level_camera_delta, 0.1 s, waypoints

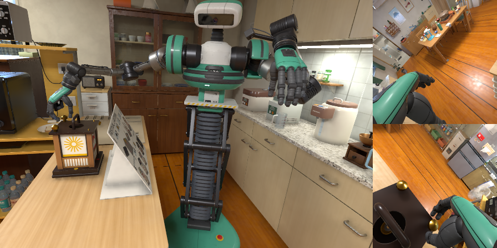R -541 301 912, 12 99 11, -85 16 -50, 35, tips 15 22 124, 24 72 125, 6 72 125, -10 41 61, -22 40 54. L 263 98 587, 0 100 0, 10 0 99, 96, tips 15 12 123, 21 -106 124, 4 -106 125, -13 -107 122, -28 -104 102. Base. Camera 1367, 2 32 95, 100 -6 0

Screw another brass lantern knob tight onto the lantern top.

R502500498500397499501t500500500m500500500r500500505l501499505 L500501500500500500500 B500500500
